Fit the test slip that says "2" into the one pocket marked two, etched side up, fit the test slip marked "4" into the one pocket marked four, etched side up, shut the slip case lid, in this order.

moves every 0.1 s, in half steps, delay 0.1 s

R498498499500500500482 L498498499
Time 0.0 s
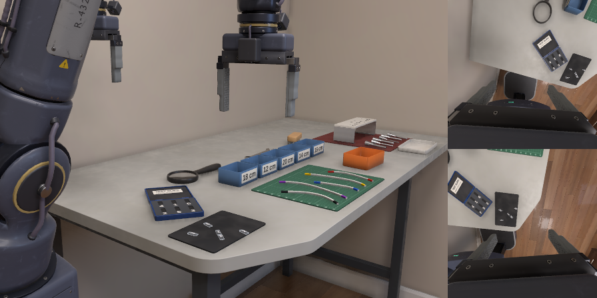C513 R513528440500600500589500455110e465458379 L430520492500600500590500456110e360458456

R496508502500490500500
R494526505500476500464
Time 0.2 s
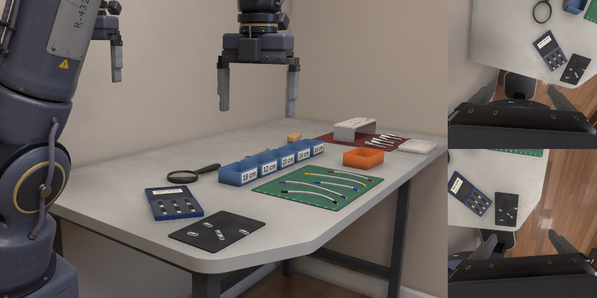C513 R513528440500600500590500456110e465458379 L430519492500600500590500456110e360458456

R493550510500460500500
R491574516500446500460
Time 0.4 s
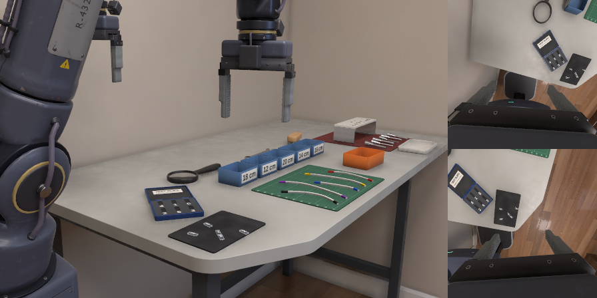C513 R513532441499600500594501466090e465458380 L430519492500600500590500456110e360458456

R490588520501440498473
R490590520501440498469
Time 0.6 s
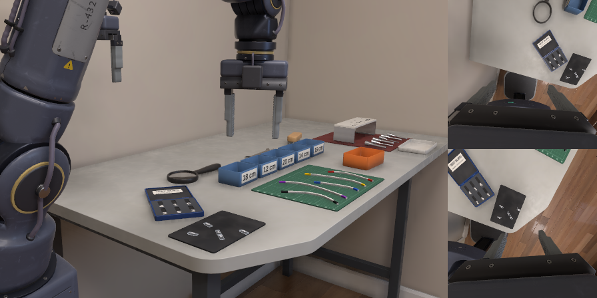C513 R512539443499600500598501482069e467458382 L430519492500600500590500456110e360458456

R490590520500438500500
R490592520500438500477
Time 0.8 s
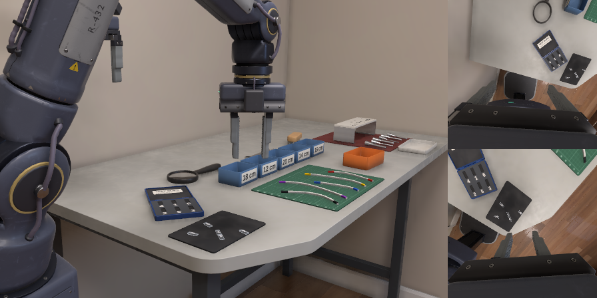C513 R511552445500600500599500510038e470460386 L430520492500600500590500456110e360458456

R490592517501438498500
R491592516501440498500
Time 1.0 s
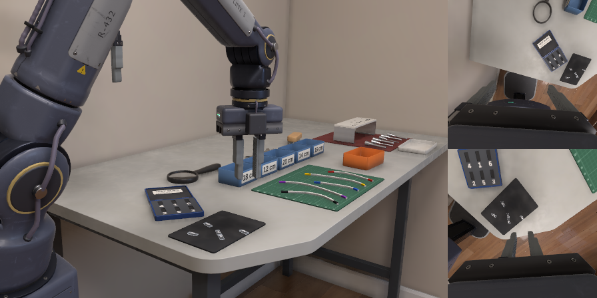C513 R510562448499600500594501533019e473462390 L430520492500600500590500456110e360458456

R494582513501448498500
R494576508500456500500
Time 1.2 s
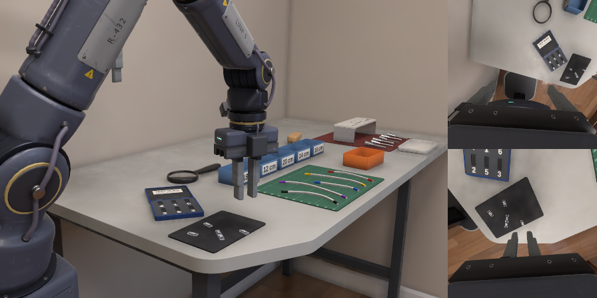C513 R510572450500600500585500553019e477465395 L430519492500600500590500456110e360458456

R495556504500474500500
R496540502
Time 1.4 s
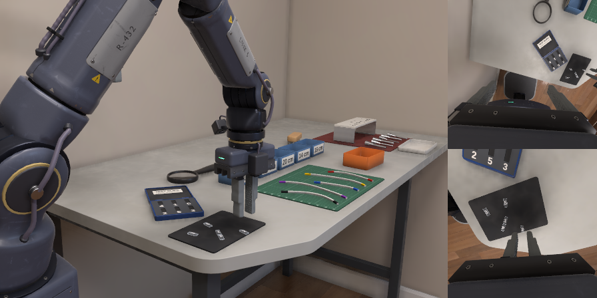C513 R509580450500600499576501565019e481468398 L430520492500600500590500456110e360458456

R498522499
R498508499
